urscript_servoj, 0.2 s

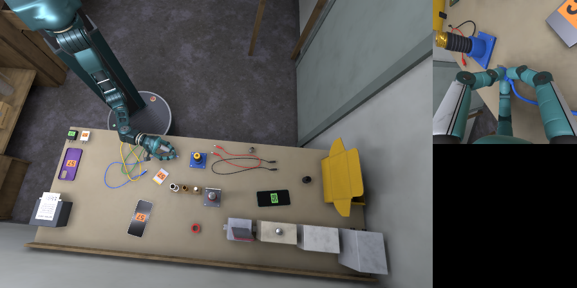R joints 15 11 102 73 -47 118, 619 21 28, 70 40 -59, -51 -29 -81, 5, tips 0 -10 150, 10 6 151, -10 6 151. Torso joints 553. Base. Camera 957 4 1072, -22 20 -95, 64 77 1
servoj([0.2632, 0.1863, 1.7801, 1.2761, -0.8214, 2.0579])
rq_move(246)
set_thumb([0.000, -0.010, 0.150])
set_index([0.010, 0.006, 0.151])
set_middle([-0.010, 0.006, 0.151])
set_torso([0.553])
set_base([0.000, 0.000, 0.0000])

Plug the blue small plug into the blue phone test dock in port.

servoj([0.2485, 0.1735, 1.7702, 1.2765, -0.7863, 2.0396])
rq_move(255)
set_thumb([0.000, -0.007, 0.148])
set_index([0.000, 0.002, 0.146])
set_middle([-0.001, 0.003, 0.146])
set_base([0.000, 0.000, -0.0003])
